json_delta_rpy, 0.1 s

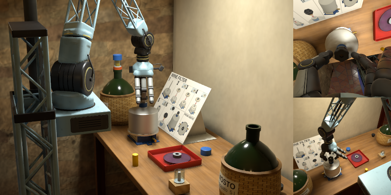R 447 314 221, 0 0 -100, -25 -97 0, 55, tips 0 -40 176, 30 123 159, 0 38 178, -30 122 159. Camera -205 -1573 774, 32 91 -27, 94 -34 0

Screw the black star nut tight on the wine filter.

{"arm": {"position": {"x": -0.2, "y": 0.1, "z": -0.3}, "rotation": {"roll": -0.1, "pitch": 0.0, "yaw": 10.5}, "grip": 0.37}}
